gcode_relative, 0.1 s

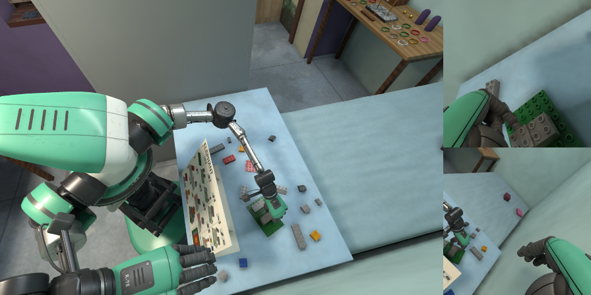R 522 -111 1257, 18 8 -98, 56 81 16, 96, tips 15 -12 123, 21 106 124, 4 106 125, -13 107 122, -28 104 102. L 645 227 751, 2 2 -100, -90 43 -1, 16, tips 16 -25 124, 16 -65 126, 6 -45 63, -10 -43 56, -22 -42 51. Base. Camera 605 -72 1697, -30 43 -85, 84 54 -3

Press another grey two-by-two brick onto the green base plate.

T2 G91 G1 X0.0 Y0.0 Z0.0 A0.0 B0.0 C0.0 S0.6
